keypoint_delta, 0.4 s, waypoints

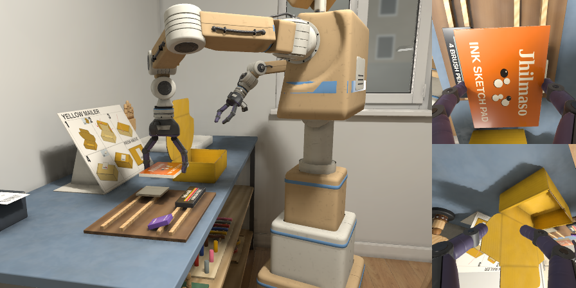R 21 172 1523, -56 75 -36, 55 0 -84, 44, tips 0 -30 146, 0 30 147. L -154 252 993, 0 100 -1, -98 0 20, 99, tips 0 58 147, 0 -57 147. Base. Camera 362, 0 18 98, 100 1 0

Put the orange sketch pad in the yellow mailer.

R500500500498500504503500497t500500500i500501499 L566497632515500498486500504t500478500i500532498
